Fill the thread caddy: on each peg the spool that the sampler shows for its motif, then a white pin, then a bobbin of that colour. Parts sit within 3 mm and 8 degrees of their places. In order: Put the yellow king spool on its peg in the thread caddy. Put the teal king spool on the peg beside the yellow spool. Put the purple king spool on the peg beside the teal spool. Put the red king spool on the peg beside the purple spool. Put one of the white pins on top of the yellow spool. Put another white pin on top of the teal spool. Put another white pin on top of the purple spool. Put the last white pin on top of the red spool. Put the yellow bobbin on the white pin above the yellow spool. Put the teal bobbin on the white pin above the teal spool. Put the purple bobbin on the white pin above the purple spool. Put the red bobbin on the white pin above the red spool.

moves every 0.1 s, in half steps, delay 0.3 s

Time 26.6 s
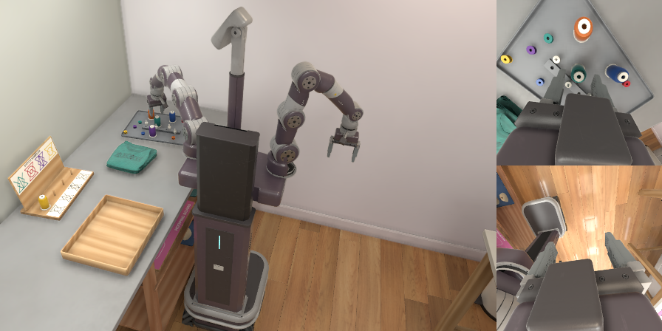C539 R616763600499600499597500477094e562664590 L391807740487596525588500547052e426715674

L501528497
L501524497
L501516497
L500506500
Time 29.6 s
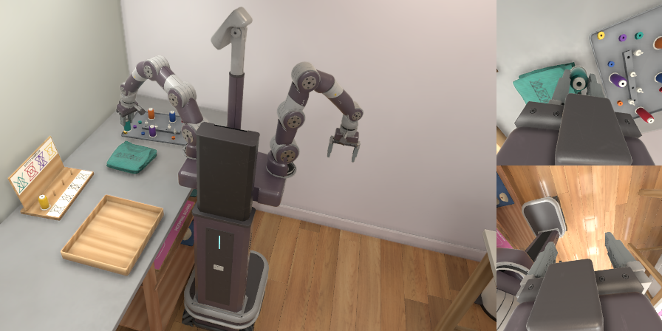C539 R616763600499600499597500477094e562664590 L361792687478596518561499579034e416693646

L443498396496476502500
L444500398496476502500
L444500398498476501500
L443498396498476501500
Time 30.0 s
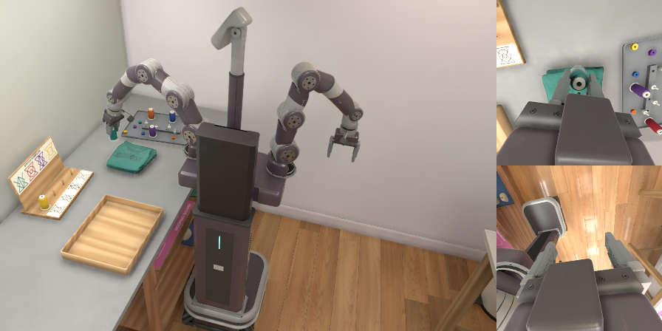C539 R616763600499600499597500477094e562664590 L347792663475596513545500589034e409692634

L443498396498474501500
L444498398498476501500
L444500398498476501500
L444500398498476501500
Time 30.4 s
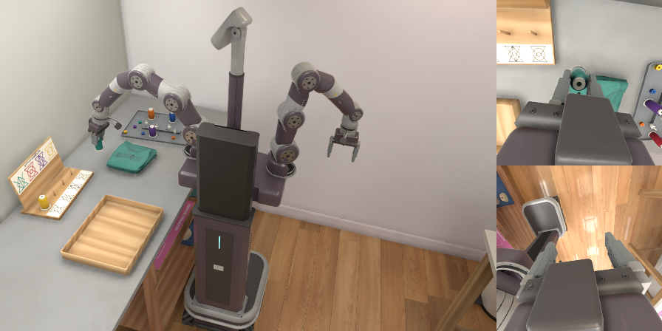C539 R616763600499600499597500477094e562664590 L336792644473596508531500595034e405694627

L444498398498476501500
L444500398499476503500
L444502398499476503500
L446506397500476500500
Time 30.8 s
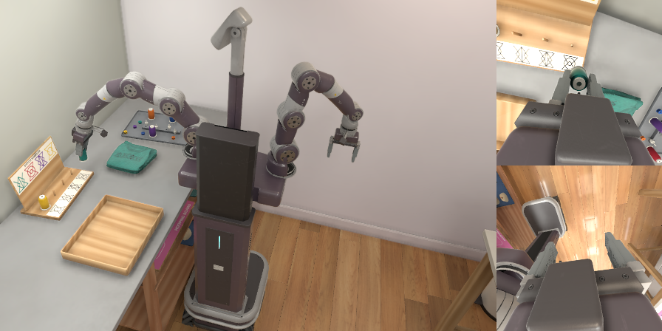C539 R616763600499600499597500477094e562664590 L323792620473596503512501599034e397700615

L447510399500476500500
L446520402499478503500
L451528410499480503500
L465536435501484502500
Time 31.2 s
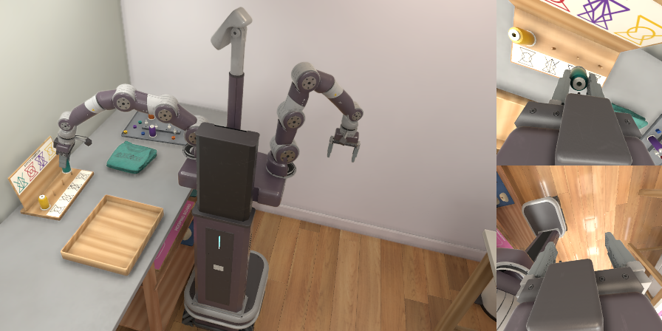C539 R616763600499600499597500477094e562664590 L313793601473596499497500600034e392707607

L482538462499490503500
L494524485499496503500
hold
L503498501
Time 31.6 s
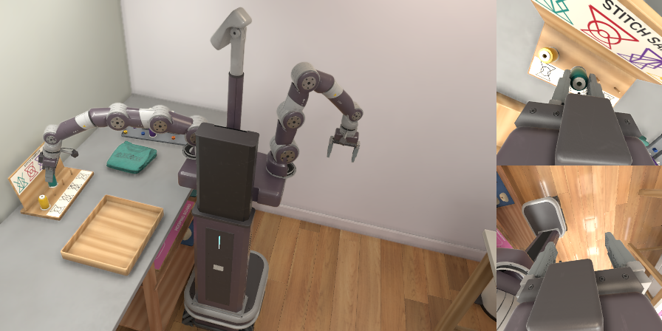C539 R616763600500600500597500477094e562664590 L303800585473596496484500599034e385724598

hold
hold
hold
hold
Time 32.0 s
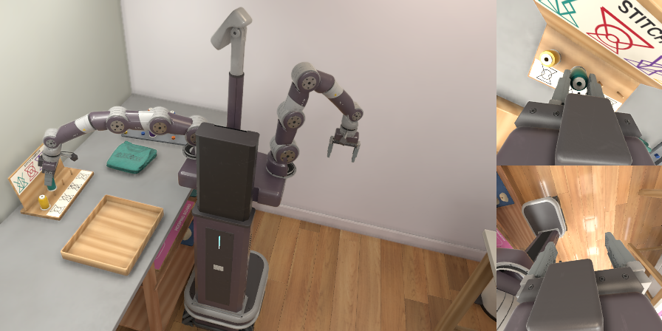C539 R616763600499600499597500477094e562664590 L303802584472596496483500599034e384727597

L503496505
hold
hold
hold
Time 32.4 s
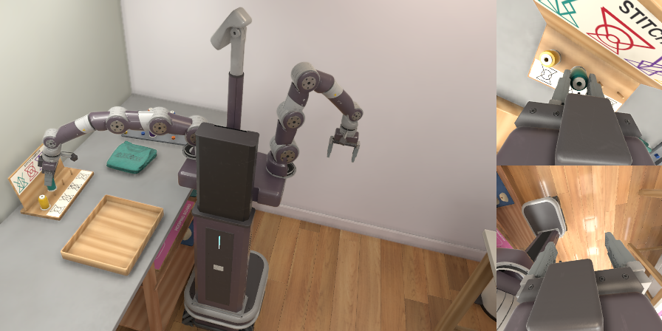C539 R616763600500600500597500477094e562664590 L303802584472596496483500599034e384728597

L503504501
L503510501
L503512501
L503512501
